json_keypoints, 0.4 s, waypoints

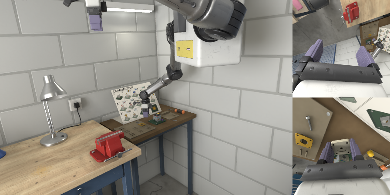R 183 -675 42, 0 0 -100, -33 -94 0, 46. L 448 -30 691, 0 0 -100, 0 -100 0, 94. Base. Camera 385 841 618, -13 -95 -27, -99 16 -6
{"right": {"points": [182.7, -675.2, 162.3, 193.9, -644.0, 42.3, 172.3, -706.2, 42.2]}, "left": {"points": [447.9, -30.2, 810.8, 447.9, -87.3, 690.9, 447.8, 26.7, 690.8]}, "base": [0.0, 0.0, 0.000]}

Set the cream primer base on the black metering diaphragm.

{"right": {"points": [119.6, -640.2, 204.7, 142.9, -621.8, 84.9, 97.5, -657.7, 84.5]}, "left": {"points": [447.8, -30.0, 810.7, 447.8, -87.0, 690.8, 447.7, 27.0, 690.7]}, "base": [0.2, 0.1, 0.000]}
